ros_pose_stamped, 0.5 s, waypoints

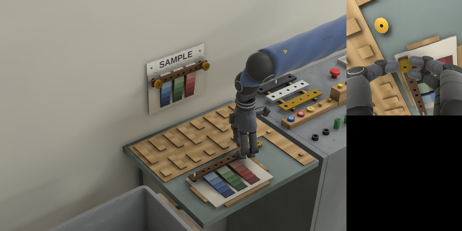R 634 -130 37, 0 0 -100, -87 49 0, 17, tips 0 -22 158, 15 18 160, -15 18 159. Base. Camera -318 1038 1225, 61 -55 -57, -67 -74 0
pose: {position: {x: 0.6338, y: -0.1299, z: 0.0365}, orientation: {x: 0.507, y: -0.862, z: 0.000, w: 0.000}}
gripper: {position: 0.0175}
thumb: {thumb_x: 0.0000, thumb_y: -0.0217, thumb_z: 0.1578}
index: {index_x: 0.0152, index_y: 0.0181, index_z: 0.1597}
middle: {middle_x: -0.0152, middle_y: 0.0185, middle_z: 0.1593}
base: {forward: 0.0000, left: 0.0000, turn_left: 0.000}

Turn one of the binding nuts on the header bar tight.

pose: {position: {x: 0.6340, y: -0.1294, z: 0.0363}, orientation: {x: 0.063, y: -0.998, z: -0.001, w: 0.002}}
gripper: {position: 0.0038}
thumb: {thumb_x: 0.0000, thumb_y: -0.0185, thumb_z: 0.1568}
index: {index_x: 0.0152, index_y: 0.0143, index_z: 0.1583}
middle: {middle_x: -0.0152, middle_y: 0.0147, middle_z: 0.1575}
base: {forward: -0.0004, left: 0.0000, turn_left: 0.000}
